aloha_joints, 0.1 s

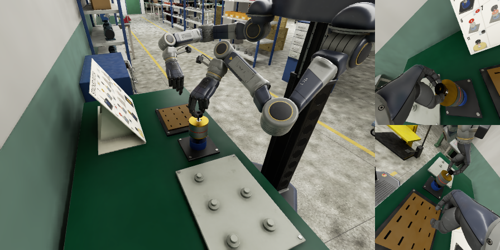R joints 58 81 -89 80 116 -76 -73, 479 -230 155, 0 0 -100, 0 100 0, 14, tips 15 27 124, 15 67 125, 6 43 74, -10 40 66, -21 39 59. L joints 8 61 -70 99 22 -114 86, 478 20 171, 0 0 -100, -93 -38 0, 25, tips 15 -27 124, 24 -68 125, 6 -67 125, -10 -43 56, -22 -42 51. Torso joints 605. Base. Camera 745 612 564, -28 -77 -58, -94 35 -1
[0.144, 1.062, -1.224, 1.724, 0.379, -1.998, 1.497, 0.26, 0.015, -0.027, 0.124, 0.024, -0.068, 0.125, 0.006, -0.067, 0.125, -0.010, -0.043, 0.056, -0.022, -0.042, 0.051, 1.014, 1.412, -1.558, 1.393, 2.027, -1.333, -1.272, 0.14, 0.015, 0.027, 0.124, 0.015, 0.067, 0.125, 0.006, 0.043, 0.074, -0.010, 0.040, 0.066, -0.021, 0.039, 0.059, 0.605, 0.000, 0.000, 0.000]

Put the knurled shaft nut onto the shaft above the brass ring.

[0.154, 1.044, -1.239, 1.725, 0.364, -1.982, 1.500, 0.11, 0.017, -0.053, 0.115, 0.022, -0.055, 0.121, 0.006, -0.055, 0.120, -0.011, -0.042, 0.056, -0.021, -0.041, 0.052, 1.014, 1.412, -1.558, 1.393, 2.027, -1.333, -1.272, 0.14, 0.015, 0.027, 0.124, 0.015, 0.067, 0.125, 0.006, 0.044, 0.074, -0.010, 0.040, 0.066, -0.021, 0.040, 0.059, 0.605, 0.000, 0.000, 0.000]
